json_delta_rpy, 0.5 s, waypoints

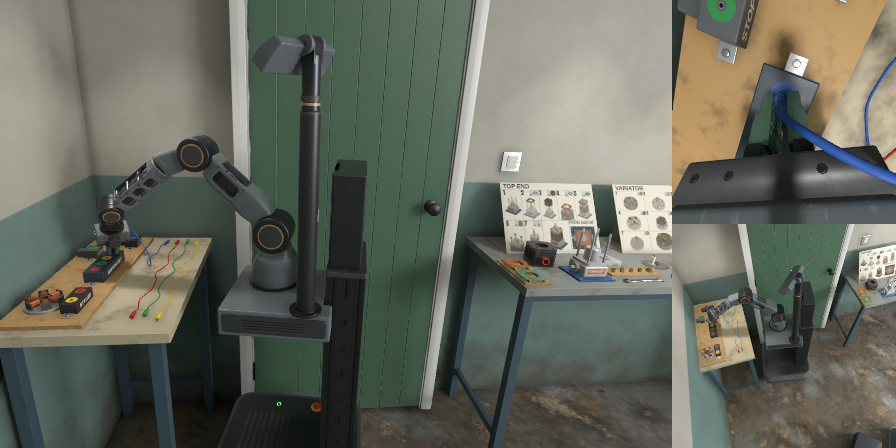R 626 -78 70, 32 -38 -87, -77 -64 -1, 11. Base. Camera -180 1186 631, 4 -95 -32, -100 -6 5

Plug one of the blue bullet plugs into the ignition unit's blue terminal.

{"arm": {"position": {"x": 0.1, "y": 0.2, "z": 0.8}, "grip": 0.27}}
